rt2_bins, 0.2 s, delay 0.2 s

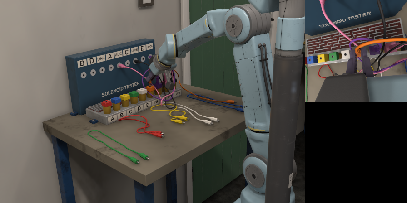R 599 -64 111, 70 2 -71, 1 -100 -1, 11. Camera -374 836 504, 69 -64 -34, -70 -72 -5

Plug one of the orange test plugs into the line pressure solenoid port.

0 133 128 127 128 128 128 255
